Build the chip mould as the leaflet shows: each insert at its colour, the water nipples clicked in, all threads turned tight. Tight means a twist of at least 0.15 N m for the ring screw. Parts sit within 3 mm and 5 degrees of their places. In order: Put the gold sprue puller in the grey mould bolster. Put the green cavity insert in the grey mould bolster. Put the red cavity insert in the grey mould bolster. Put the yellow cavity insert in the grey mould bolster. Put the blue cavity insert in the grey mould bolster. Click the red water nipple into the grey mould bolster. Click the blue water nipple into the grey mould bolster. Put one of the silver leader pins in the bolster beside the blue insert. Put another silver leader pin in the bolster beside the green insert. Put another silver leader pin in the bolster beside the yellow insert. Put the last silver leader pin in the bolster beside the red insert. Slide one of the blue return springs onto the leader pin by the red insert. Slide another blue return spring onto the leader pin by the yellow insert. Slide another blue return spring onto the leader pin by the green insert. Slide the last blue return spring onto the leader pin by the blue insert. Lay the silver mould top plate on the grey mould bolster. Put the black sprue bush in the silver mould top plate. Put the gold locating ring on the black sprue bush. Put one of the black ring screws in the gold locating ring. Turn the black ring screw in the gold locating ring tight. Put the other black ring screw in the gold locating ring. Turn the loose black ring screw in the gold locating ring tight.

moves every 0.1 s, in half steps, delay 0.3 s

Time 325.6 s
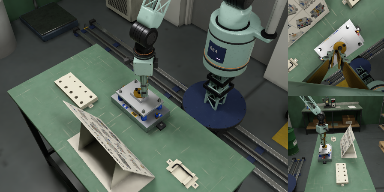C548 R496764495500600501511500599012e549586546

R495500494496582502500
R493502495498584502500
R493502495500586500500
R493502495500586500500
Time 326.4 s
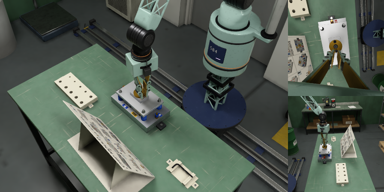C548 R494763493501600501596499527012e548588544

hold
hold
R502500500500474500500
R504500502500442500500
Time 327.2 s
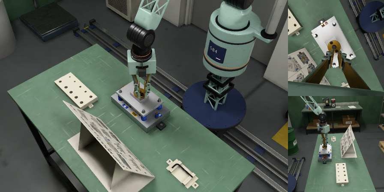C548 R494764493500600500598500520018e548588545

R507500505500416500500
R505500506500416500500
R503500508500416500500
R503498508500418500500
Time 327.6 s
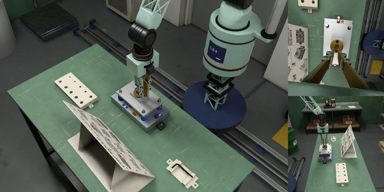C548 R496764494500600500568500573018e549587545

R501498506500442500500
R500500502502474498500
hold
R500502500500502500500
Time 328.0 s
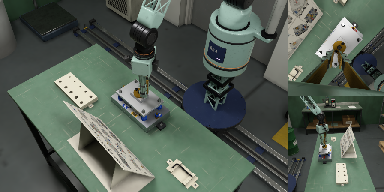C548 R496763495500600500515500599018e549586546

R500500500
hold
hold
hold
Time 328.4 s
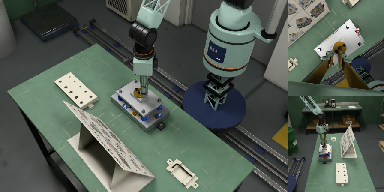C548 R496764495500600500510500600018e549586546

hold
R500490500
R500474500500500500540
R500448500500500500540
R500426500500500500540
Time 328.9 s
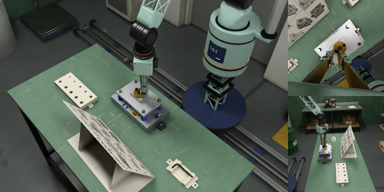C548 R496763495500600500510500599018e549586546

R500410500500500500540
R500404500502500498540
R500412500502500498529
R500422500
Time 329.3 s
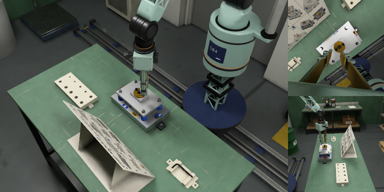C548 R496751495499600500510500599054e556579552

R500438500
R500456500
R500474500
R500484500
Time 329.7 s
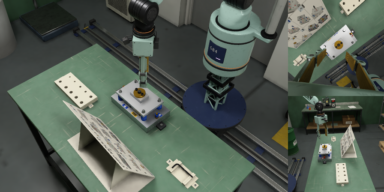C548 R496733495499600500510500599090e562572559

R500490500
hold
R500498500
hold
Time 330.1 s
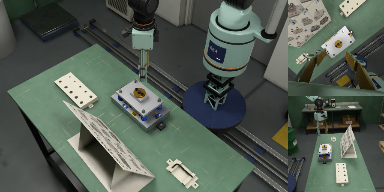C548 R496727495500600500510500599090e564571560

hold
hold
hold
hold
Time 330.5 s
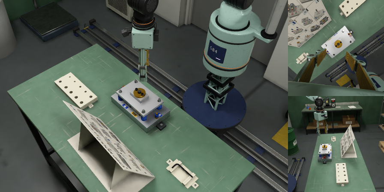C548 R496727495500600500510500599090e564571560

hold
hold
hold
hold
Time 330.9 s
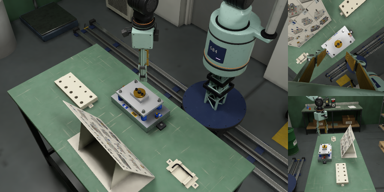C548 R496727495500600500510500599090e564571560

hold
hold
hold
hold
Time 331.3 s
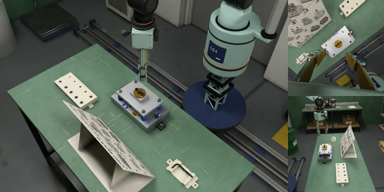C548 R496727495500600500510500599090e564571560

done
